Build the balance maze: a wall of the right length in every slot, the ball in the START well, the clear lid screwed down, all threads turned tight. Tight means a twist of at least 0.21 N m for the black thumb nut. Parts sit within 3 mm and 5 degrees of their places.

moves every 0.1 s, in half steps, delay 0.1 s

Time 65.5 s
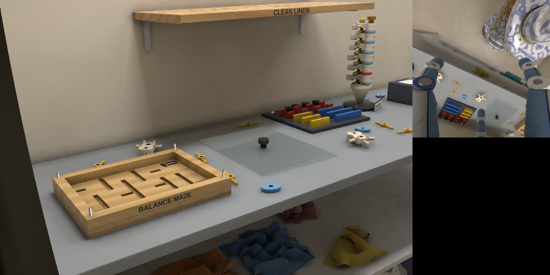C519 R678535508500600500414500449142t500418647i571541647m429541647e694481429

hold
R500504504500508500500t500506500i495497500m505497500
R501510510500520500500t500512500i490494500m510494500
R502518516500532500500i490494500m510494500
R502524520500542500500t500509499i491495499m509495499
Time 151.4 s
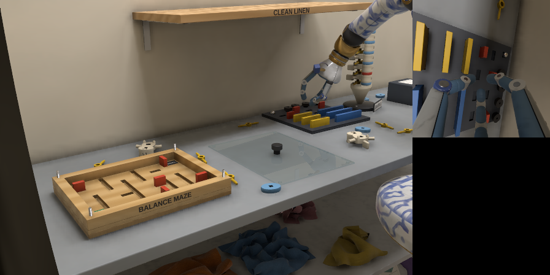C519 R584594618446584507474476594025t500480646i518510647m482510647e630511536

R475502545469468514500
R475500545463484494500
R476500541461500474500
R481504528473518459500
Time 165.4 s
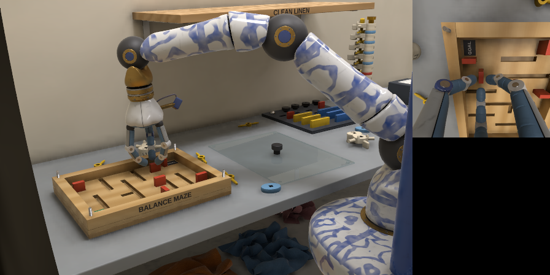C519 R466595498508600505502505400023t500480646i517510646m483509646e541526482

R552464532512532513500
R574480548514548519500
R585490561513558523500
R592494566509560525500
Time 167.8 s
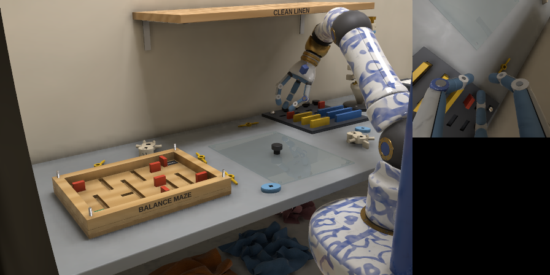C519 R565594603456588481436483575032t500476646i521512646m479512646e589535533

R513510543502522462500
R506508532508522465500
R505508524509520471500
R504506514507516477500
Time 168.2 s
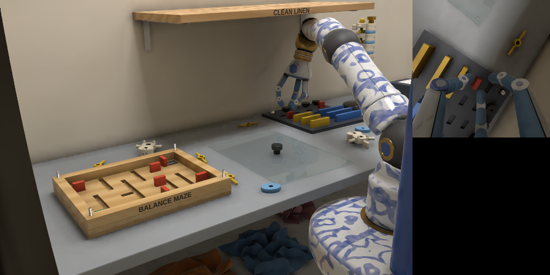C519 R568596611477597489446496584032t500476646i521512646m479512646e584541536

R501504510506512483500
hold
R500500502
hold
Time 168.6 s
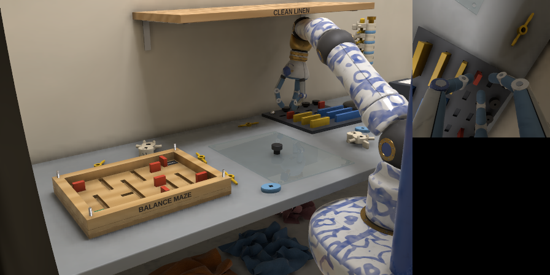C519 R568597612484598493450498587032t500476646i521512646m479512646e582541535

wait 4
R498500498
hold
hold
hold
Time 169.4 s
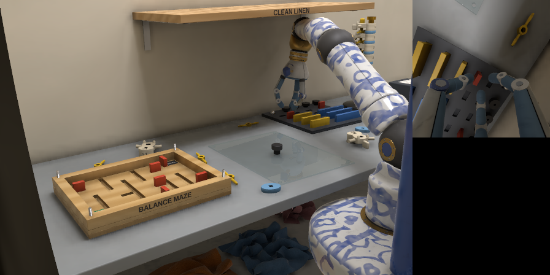C519 R568597612484598493450498587032t500476646i521512646m479512646e582541535

R500512502505500489500
R500524502508500479500t500502500i498499500m502500500
R498528500509500477500t500504500i496498500m504498500
R498524500510500481500i496498500
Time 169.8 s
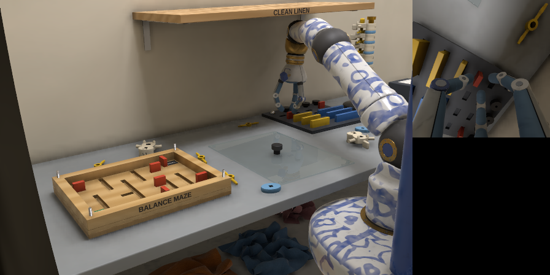C519 R568602612495600498450500587029t500478646i520511647m480512646e576539533

R498512498507500489500t500504500i496498500m503498500
Rt500504500i496498500m503498500
R500500500500500498500t500504500i496498500m503498500
R500500500t500504500i496498500m503498500
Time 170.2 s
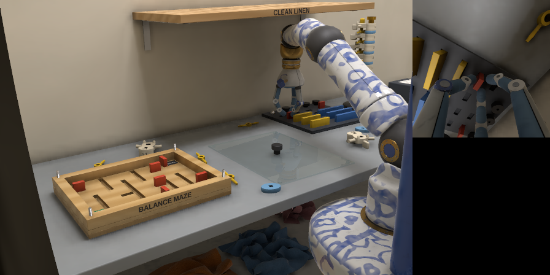C519 R568603612501600500450500587020t500483646i515509647m484509646e574538531

Rt500504500i496497500m504498500
Rt500504500i496497500
R500496500t500499500i499499500m501500500
R500484500498500502500t500506497i492495495m507495496
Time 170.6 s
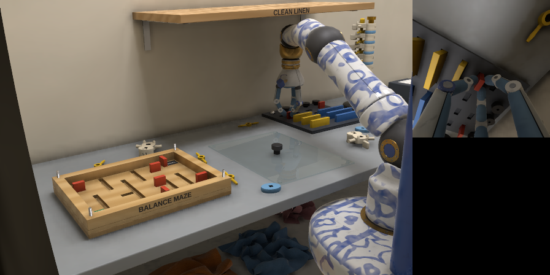C519 R568603612501600500450500587015t500484647i513508647m487509647e574539531

R502472502499500506500t500513493i484491490m514491491
R506474501495500513500t500518490i480488486m519488487
R508480503490500521500i486489490m514489491
R511486505487500530500i487489490m513490491
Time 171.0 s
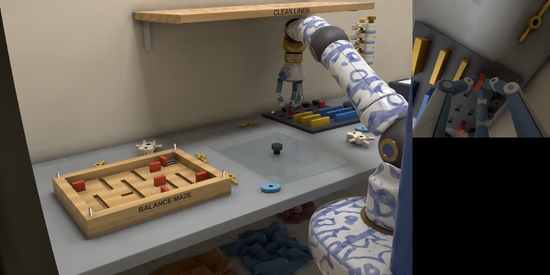C519 R569598613491600496450499587005t500486646i505506643m493506643e579540534

R513484505486500536500t500516492
R512482501484500540500
R512480497486500540500
R506484481494502539500
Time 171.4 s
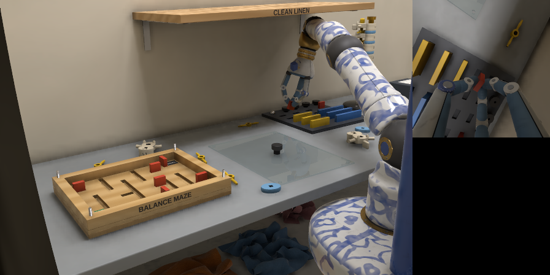C519 R571594612465593486451494587005t500486646i505506643m493506643e592547540

R498490464500504538500e507422457
R488492445509504529500
R480496432520506514500
R473496419523506505500
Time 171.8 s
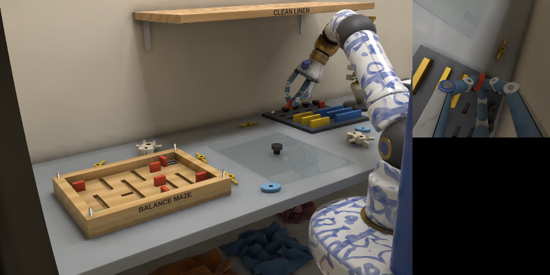C519 R567592602446584495457477587005t500486646i505506643m493506643e591525526

R461494406524506499500
R448492395523504489500
R435488387518502482500i487488490m512489491
R427490389512502479500
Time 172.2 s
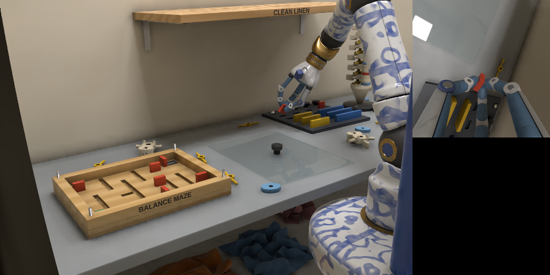C519 R554590577452587513458464583005t500486646i505506643m493506643e589506497

R424492394507502477500
R420494396501500476500
R418494399498500478500
R417496403496500478500
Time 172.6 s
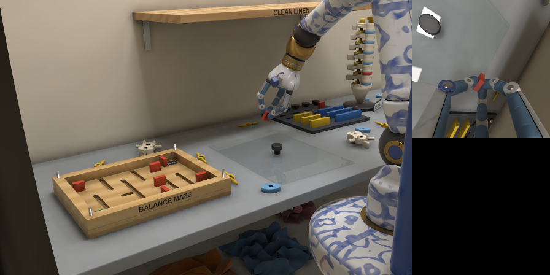C519 R539589557465592516453468583005t500486646i505506643m493506643e591500479

R415496403496500480500
R413496405494500483500t500517491i488487490m513490490
R413496405492500485500
R411496407492500487500
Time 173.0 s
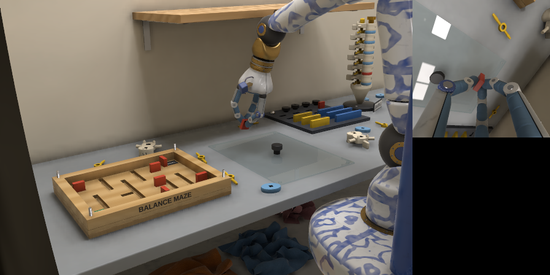C519 R518588534480597512449479584005t500486646i505506643m493506643e588500475

R411496405493500489500
R413498405493498491500
R413498407495498494500
R413496407496500496500
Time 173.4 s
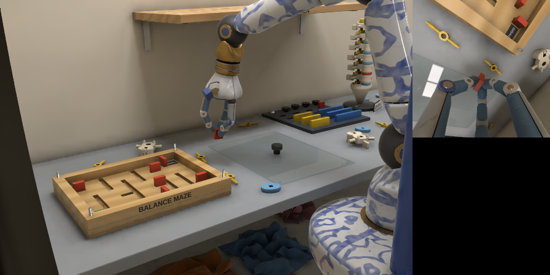C519 R501588515486599509447485584005t500486646i505506643m493506643e579502474

R413496407
R413498407
R413500405500498504500
R413502405501498506500e447524474
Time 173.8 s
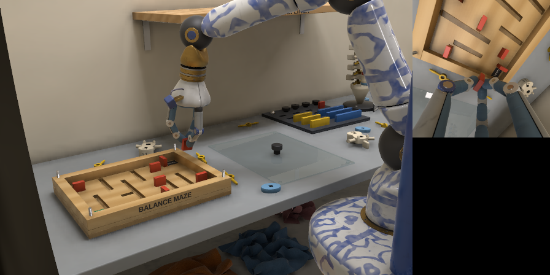C519 R481587495486599508447486584005t500486646i505506643m493506643e567506472

R417506409501500508500e448526470
R420510416501500510500
R429514425503498510500
R440516436503498510500
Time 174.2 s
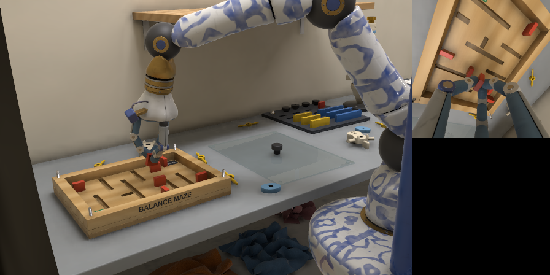C519 R462590474481598510448481583005t500486646i505506644m493506643e555512465

R454516449503500510500
R463514462503500508500
R477510476
R491504491
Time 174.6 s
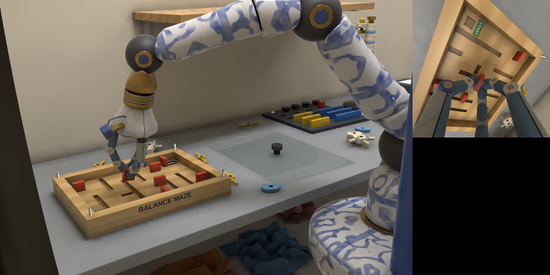C519 R455593467477597512449478583005t500486646i505506644m493506643e550516461

hold
R500498502500500502500i489487491
hold
hold
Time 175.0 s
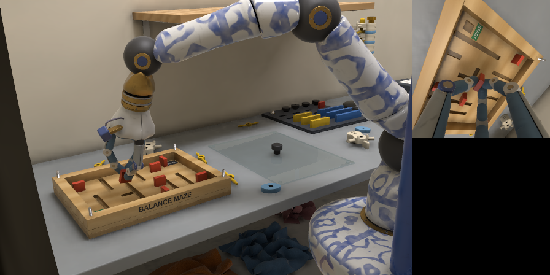C519 R455593467476596512449477583005t500486646i505506644m493506643e550516461

R500500500
R500504500
R500514500
R498524500
R498528500
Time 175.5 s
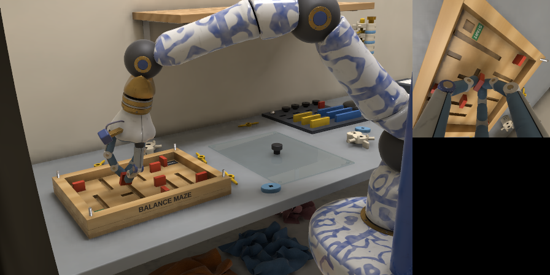C519 R455596467476596512449477583005t500486646i505506644m493506643e549517461

R500524500
R500516500
R502510500
R504506498
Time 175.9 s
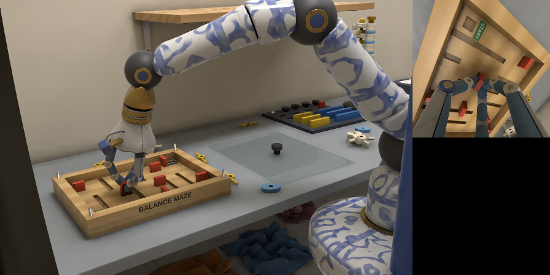C519 R455600467476596512449477583005t500486646i505506644m493506643e548517461

R506502495
R506502497
R506502501498500496500t500516491i486489489
R498504504490500485500
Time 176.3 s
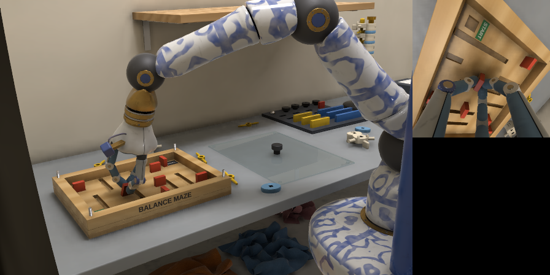C519 R456600467477597511449478583005t500486646i505506644m494507643e549517461

R491508505483500474500
R485510508478500464500
R487508508478498464500
R492506505488498479500
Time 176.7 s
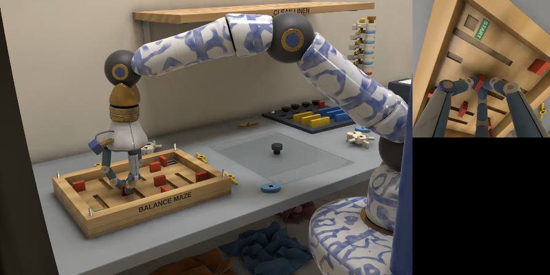C519 R454602468500600497446502584005t500486646i505506644m494507643e535531467

hold
hold
hold
Rt500511495i490492493m509493494
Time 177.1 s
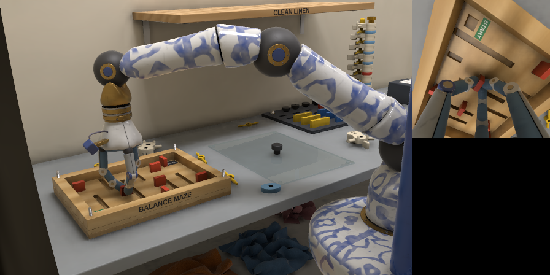C519 R454602468502600496446505584005t500486646i505506644m494506643e533533467

R500498500t500503498i497498498m503498498
Rt500499500i501500500m499500500
Rt500499500i501501500m499501500
Rt500499500i502501500m498501500
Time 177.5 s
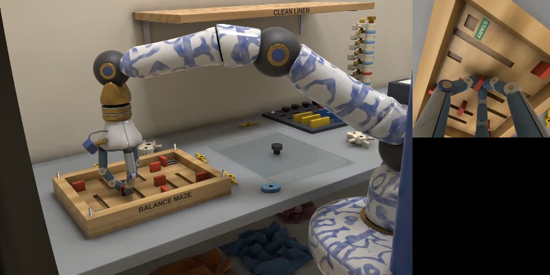C519 R454602468502600496446505584009t500484646i506508644m492508644e533533467

Rt500498500i502501500m498501500
R500498500
R500494500t500499499
R500478500i505501501m497501501
R502460504t500498500i507502502m495501502
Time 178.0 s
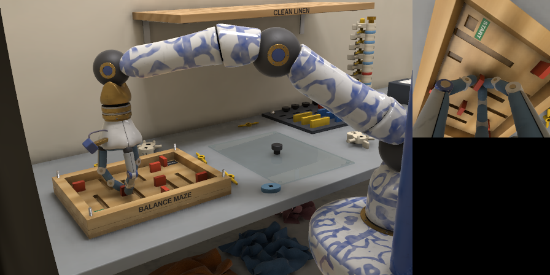C519 R454600468502600496446505584013t500482646i508508644m490508644e533533467

R514452517500504500500i508502502m494502502
R530456533502506500500t500498501m494501502
R550466555504510502500i504501501
R569478575506512503500
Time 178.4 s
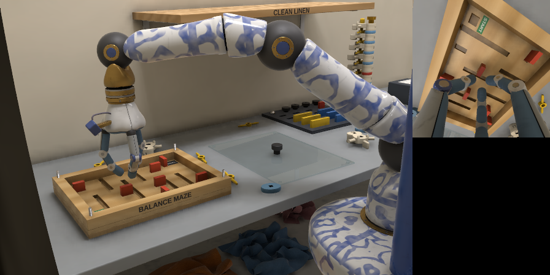C519 R460591475501600497450503587023t500480646i516510646m484510646e540525470

R580488588509514505500
R585494591509516505500
R585498593509516505500
R585500595509516505500
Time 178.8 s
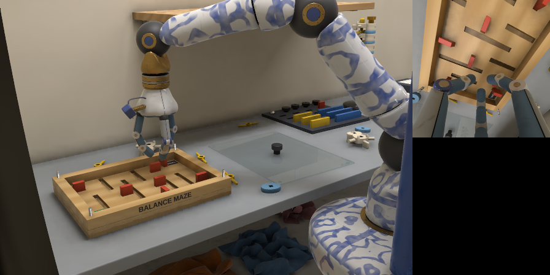C519 R478590495496600503460496592024t500480647i517511646m483510646e558511473

R585502595511516505500
R585502593511516505500
R585502593511516507500
R585502595511516509500
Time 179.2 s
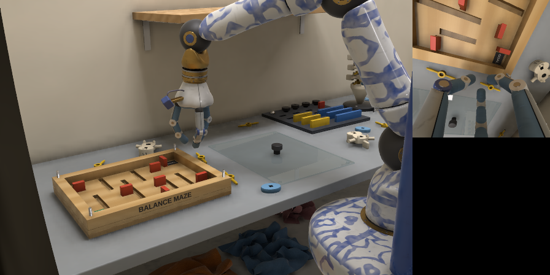C519 R495590513493599510471488595024t500480647i517511646m483510646e572504475

R583502593511516509500
R583502595511514509500
R583502597513514511500
R581502596513516511500
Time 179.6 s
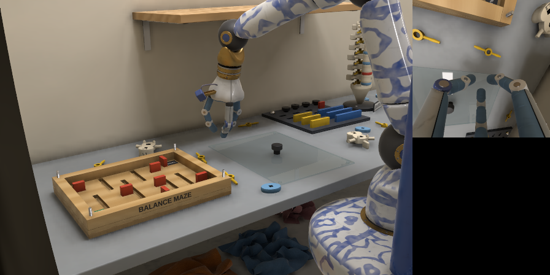C519 R513591535486597519483479596024t500480647i517511646m483510646e583501476

R579502596511514511500
R579504598511514511500
R577504598511514511500
R573504594511510511500
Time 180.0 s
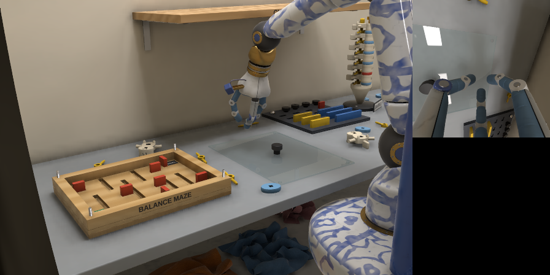C519 R533592559480593530497469595024t500480647i517511646m483510646e587501478

R566506587511508509500
R559508578509508507500
R548508565509506507500
R536508552509504505500
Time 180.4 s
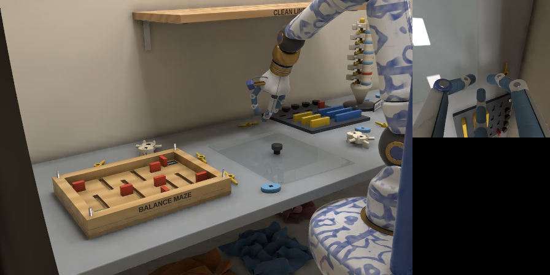C519 R545593575477590536504464593024t500480647i517511646m483510646e587502485

R521504528
R507502507502500502500
hold
hold
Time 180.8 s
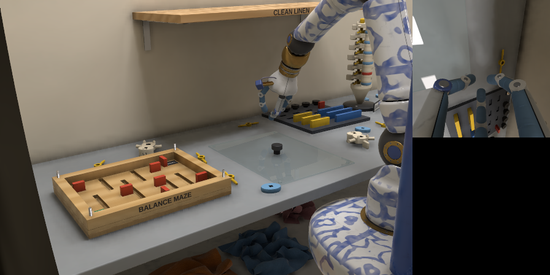C519 R548594580475589539506461592024t500480647i517511646m483510646e588502486

hold
B500496500
B500488500
B500479500
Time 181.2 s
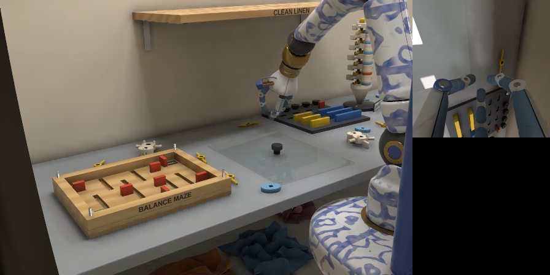C519 R551594582475588539506461592024t500480647i517511646m483510646e590502487

B500471500
B500463500
B500457500
B501451501
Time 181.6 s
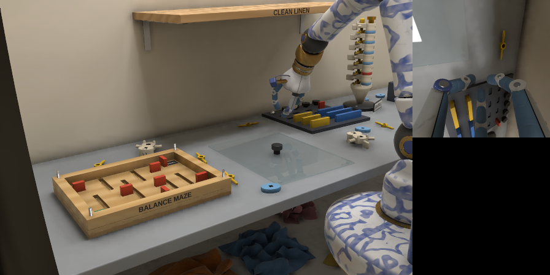C519 R564594589475589539506461592024t500480647i517511646m483510646e603502496

B501447501
B500444500
R500498500 B500442500
B500442500
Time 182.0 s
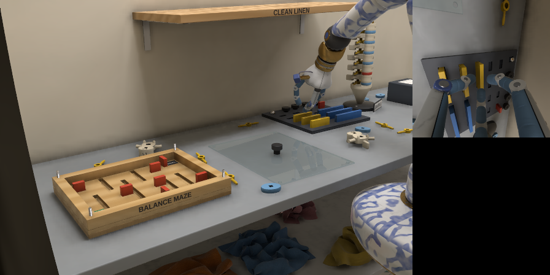C519 R584594602475588539505461592024t500480647i517511646m483510646e623502509

B500443500
B501446501
B501450501
B500455500
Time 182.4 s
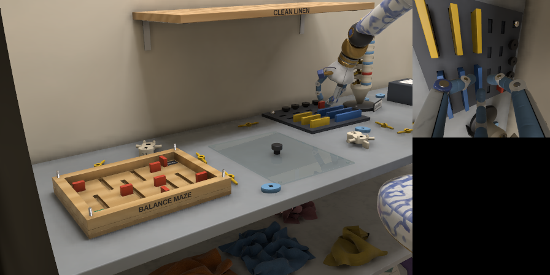C519 R604594616475589539505461592024t500480647i517511646m483510646e643502522

B500462500
B500469500
B500477500
B500485500
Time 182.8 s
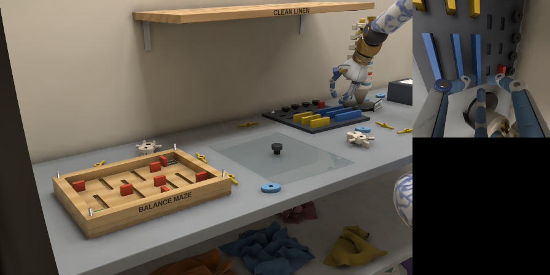C519 R616594623475589539505461592024t500480647i517511646m483510646e655502529

hold
hold
hold
hold
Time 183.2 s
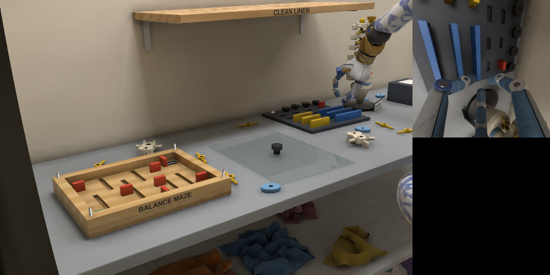C519 R617594624475589539505461592024t500480647i517511646m483510646e657502530

hold
hold
R496500502505498487500
R491500507509496475500
R485500512512494464500
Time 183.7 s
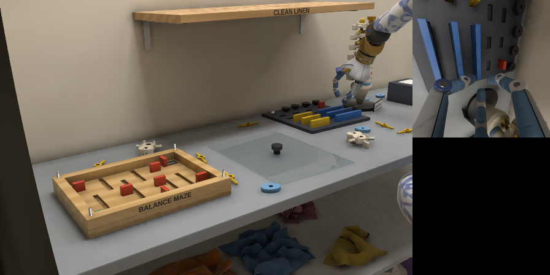C519 R616594624480589541502459591024t500480647i517511646m483510646e654503530

R483502514515492456500
R480502516514492448500
R476502521510494447500
R475502527506500447500
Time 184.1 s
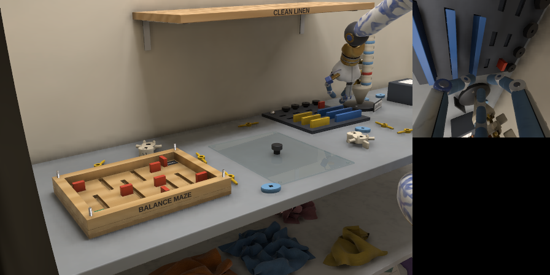C519 R613594628507587549481453586024t500480647i517511646m483510646e640507531

R475504531500506448500
R472506537493514457500
R472506541486524467500
R479506543481528488500
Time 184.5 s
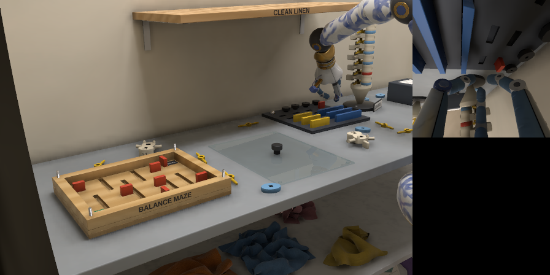C519 R609594635540580544473465589024t500480647i517511646m483510646e621523542

R485504542479530508500
R494502533480524518500
R499504524483514524500
R502502516487508524500
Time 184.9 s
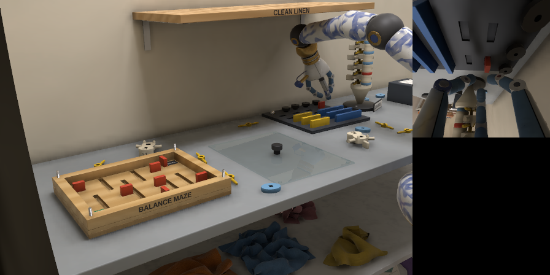C519 R606595643540589522493479598024t500480647i517511646m483510646e621536558

R501502512490504517500
R501502506495502511500
hold
hold
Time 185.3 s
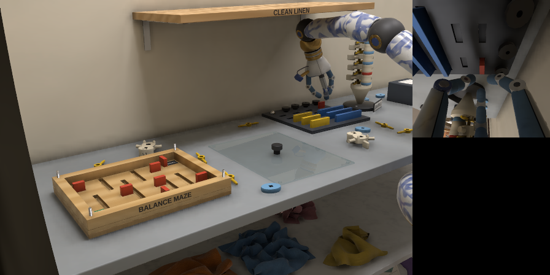C519 R606596644532593517497483598024t500480647i517511646m483510646e624536562

hold
hold
hold
R502500500
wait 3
R500508502493500511500
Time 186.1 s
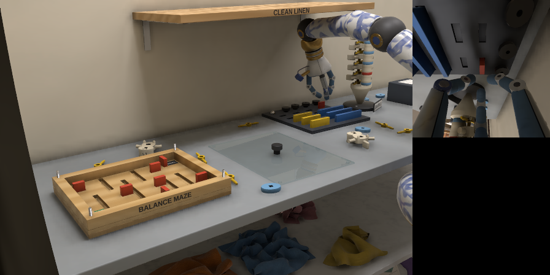C519 R606596644532593517497483598024t500480647i517511646m483510646e624536562

R498516502487500524500
R500520504485502530500
R500520502485502530500t500503500i498498500m502499500
R500520502485500530500t500505500i496497500m503498500
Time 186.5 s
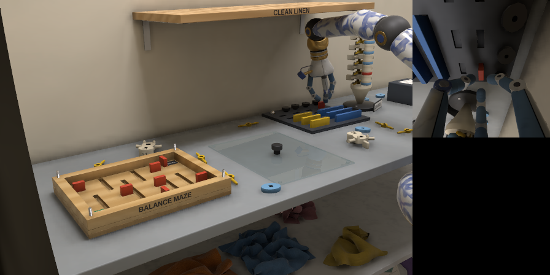C519 R605601644511599505500494600022t500481647i517510646m483509646e631536566

R502518502485500528500t500505500m504498500
R502510500490500519500t500505500i496498500m504498500
R500504500t500505500i496498500m504498500
Rt500505500i496498500m504498500
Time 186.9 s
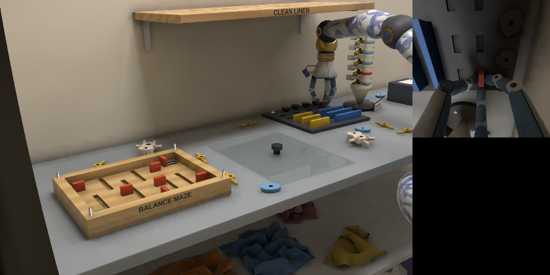C519 R605603644500600500501500600013t500486647i513508647m487507646e635535569

Rt500503500i496497500m504498500
Rt500499500i501500500
Rm504498500
Ri501500499m504498500
